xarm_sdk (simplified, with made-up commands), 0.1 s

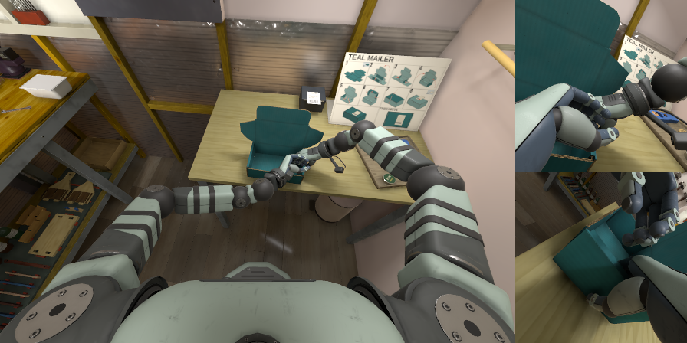R 543 -186 880, 2 5 -100, 15 99 6, 16, tips 13 34 103, 19 63 105, 3 63 105, -11 62 102. L 493 -173 976, 12 -95 -27, -99 -13 1, 14, tips 12 -26 104, 17 -53 105, 3 -53 105, -10 -53 103. Base. Head 0 58. Camera 124 -1 1522, 53 0 -85, 0 -100 0
right.set_servo_cartesian([543.3, -185.7, 879.8, 176.8, 0.8, 171.3])
right.set_gripper_position(167)
right.move_thumb(12.9, 34.4, 103.4)
right.move_index(18.7, 62.9, 104.9)
right.move_middle(3.1, 62.8, 104.9)
right.move_ring(-10.9, 62.2, 101.7)
left.set_servo_cartesian([493.2, -173.2, 976.3, 178.9, -74.2, -81.5])
left.set_gripper_position(150)
left.move_thumb(12.3, -25.9, 104.1)
left.move_index(17.3, -52.8, 104.9)
left.move_middle(3.1, -52.5, 104.8)
left.move_ring(-10.2, -52.7, 102.5)
base.move(0.0, 0.0, 0.0)
head.move(0.0, 57.9)

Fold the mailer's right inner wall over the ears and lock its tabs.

right.set_servo_cartesian([542.5, -186.9, 876.7, 177.8, 0.7, 171.3])
right.set_gripper_position(153)
right.move_thumb(13.1, 34.9, 103.3)
right.move_index(18.8, 61.1, 104.7)
right.move_middle(3.1, 61.5, 104.8)
right.move_ring(-10.8, 61.6, 101.6)
left.set_servo_cartesian([493.3, -173.6, 976.6, 179.1, -74.2, -81.7])
left.set_gripper_position(154)
left.move_thumb(12.3, -25.6, 104.1)
left.move_index(17.3, -53.0, 104.9)
left.move_middle(3.2, -52.0, 104.5)
left.move_ring(-10.2, -53.3, 102.5)
